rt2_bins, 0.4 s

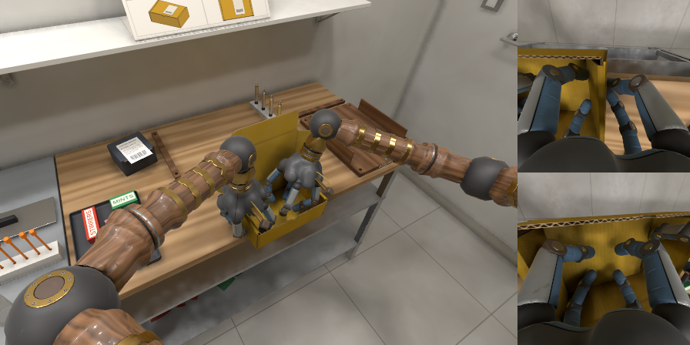R 719 -36 877, -1 35 -94, 70 68 24, 56, tips 0 -35 176, 41 0 179, 0 40 179, -36 1 177. L 704 112 882, 0 -6 -100, -73 68 -4, 50, tips 0 21 179, 48 -1 179, 1 -49 179, -18 1 180. Base. Camera 263 338 1607, 60 -36 -72, -49 -87 3

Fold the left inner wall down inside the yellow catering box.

0 128 128 128 128 128 128 175 128 128 128 128 128 128 128 128 128 128 128 128 128 130 128 95 126 128 233 128 118 122 114 128 123 128 142 123 142 127 120 128 128 128
